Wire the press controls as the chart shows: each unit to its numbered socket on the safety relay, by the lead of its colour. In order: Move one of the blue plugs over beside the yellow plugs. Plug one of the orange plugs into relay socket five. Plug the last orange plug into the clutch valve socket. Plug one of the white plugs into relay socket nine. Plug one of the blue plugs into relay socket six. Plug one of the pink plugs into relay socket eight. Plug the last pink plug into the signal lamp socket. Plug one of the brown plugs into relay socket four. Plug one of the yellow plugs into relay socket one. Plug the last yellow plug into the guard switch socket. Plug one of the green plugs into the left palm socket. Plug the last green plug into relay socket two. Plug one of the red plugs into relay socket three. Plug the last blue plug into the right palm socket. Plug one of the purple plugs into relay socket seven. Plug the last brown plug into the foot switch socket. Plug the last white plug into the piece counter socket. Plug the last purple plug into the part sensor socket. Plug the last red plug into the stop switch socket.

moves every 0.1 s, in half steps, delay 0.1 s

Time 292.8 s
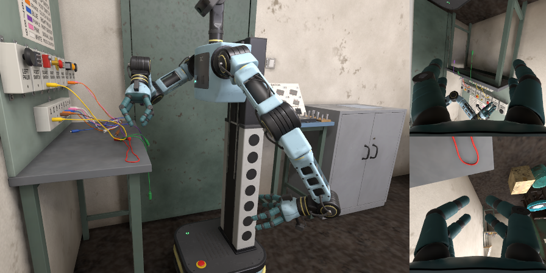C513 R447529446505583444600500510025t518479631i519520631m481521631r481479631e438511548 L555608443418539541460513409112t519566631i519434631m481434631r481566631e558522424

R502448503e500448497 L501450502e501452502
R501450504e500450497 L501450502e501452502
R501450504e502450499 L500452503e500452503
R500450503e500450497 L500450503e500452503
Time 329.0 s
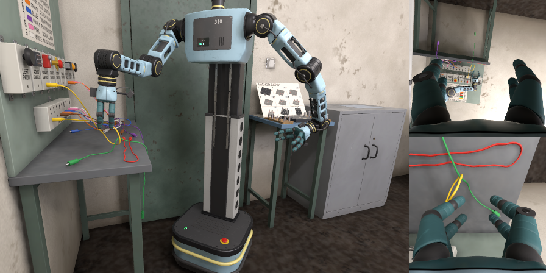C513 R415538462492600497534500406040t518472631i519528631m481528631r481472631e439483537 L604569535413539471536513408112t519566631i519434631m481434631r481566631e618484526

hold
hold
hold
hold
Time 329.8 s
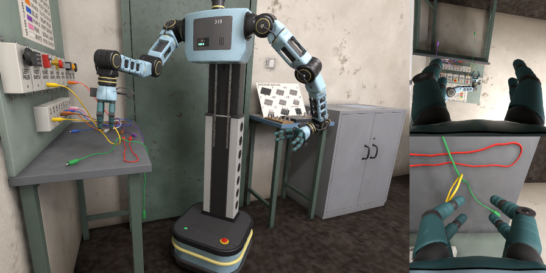C513 R415538462492600497534500406040t518472631i519528631m481528631r481472631e439483537 L604569535413539471536513408112t519566631i519434631m481434631r481566631e618484526

hold
hold
hold
hold
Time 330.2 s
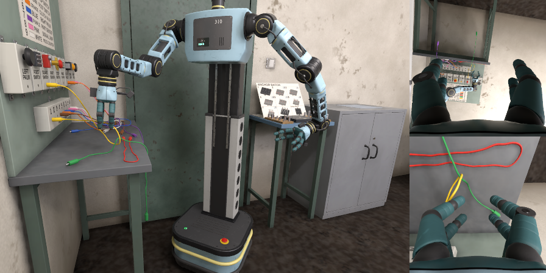C513 R415538462492600497534500406040t518472631i519528631m481528631r481472631e439483537 L604569535413539471536513408112t519566631i519434631m481434631r481566631e618484526

hold
hold
hold
hold
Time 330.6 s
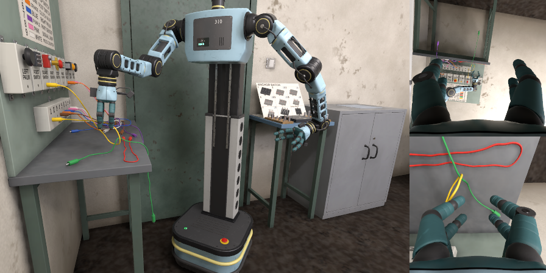C513 R415538462492600497534500406040t518472631i519528631m481528631r481472631e439483537 L604569535413539471536513408112t519566631i519434631m481434631r481566631e618484526

hold
hold
hold
hold
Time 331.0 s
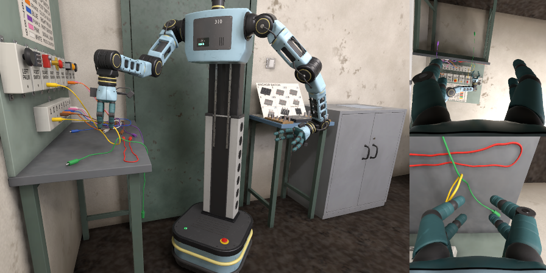C513 R415538462492600497534500406040t518472631i519528631m481528631r481472631e439483537 L604569535413539471536513408112t519566631i519434631m481434631r481566631e618484526

hold
hold
hold
hold
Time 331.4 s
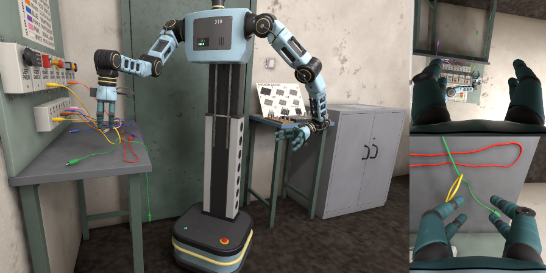C513 R415538462492600497534500406040t518472631i519528631m481528631r481472631e439483537 L604569535413539471536513408112t519566631i519434631m481434631r481566631e618484526

hold
hold
hold
hold
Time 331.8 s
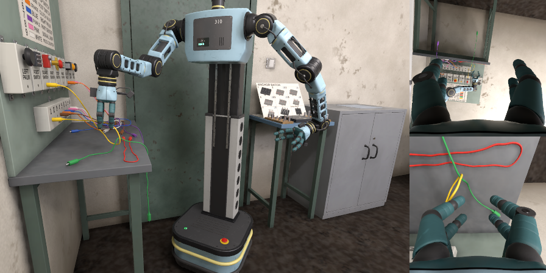C513 R415538462492600497534500406040t518472631i519528631m481528631r481472631e439483537 L604569535413539471536513408112t519566631i519434631m481434631r481566631e618484526

hold
hold
hold
hold
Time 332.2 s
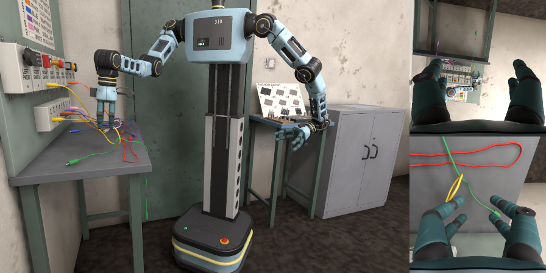C513 R415538462492600497534500406040t518472631i519528631m481528631r481472631e439483537 L604569535413539471536513408112t519566631i519434631m481434631r481566631e618484526

hold
hold
hold
hold
